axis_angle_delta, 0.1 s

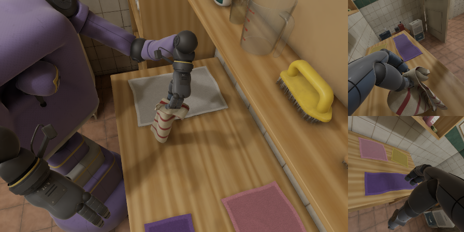R 527 -166 335, 0 0 -100, 100 0 0, 83, tips 17 -11 104, 26 92 107, 7 92 107. L 499 224 241, -24 -24 -94, -70 71 0, 0, tips 17 -31 107, 26 -45 107, 7 -45 107. Camera 760 -191 821, -31 52 -80, 86 51 0

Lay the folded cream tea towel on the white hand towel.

right position: 0.0 0.0 0.0
left position: 0.1 0.0 0.2; rotation: 0.77 0.55 -0.32 6.5; gripper: 0.0; thumb: 0.6 -4.3 -2.6; index: 0.0 2.6 -1.9; middle: 0.0 1.6 -0.9
